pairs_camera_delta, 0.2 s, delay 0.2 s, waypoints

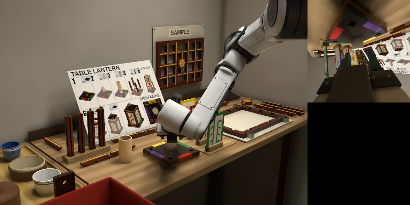R 61 110 1163, 4 32 95, -100 -1 4, 51. Base. Camera 511, 0 -96 -28

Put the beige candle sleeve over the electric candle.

position x=-40 y=-55 z=-26 rotation rx=-13.1 ry=+0.3 rz=+0.7 grip=+8 | base forward=+0 left=+0 turn_left=+0.0
